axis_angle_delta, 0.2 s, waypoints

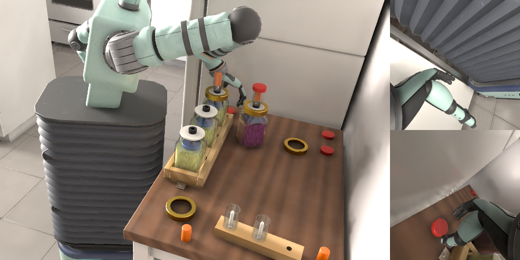R 417 -35 871, -1 -1 -100, 99 -17 0, 49, tips 12 8 105, 17 70 105, 3 69 105. L 53 285 513, 0 0 -100, -65 76 0, 81, tips 13 10 103, 18 -89 104, 3 -89 105. Base. Camera 183 -1212 1521, 9 83 -55, 100 -5 8

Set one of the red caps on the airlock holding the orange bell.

right position: 0.3 0.5 -1.4; rotation: 0.16 -0.06 0.98 3.5; gripper: 4.9; thumb: 0.0 0.0 0.0; index: 0.0 0.0 0.0; middle: 0.0 0.0 0.0
left position: 0.0 0.0 0.0; rotation: 0.89 -0.45 0.00 0.1
base: 0.0 0.0 0.0
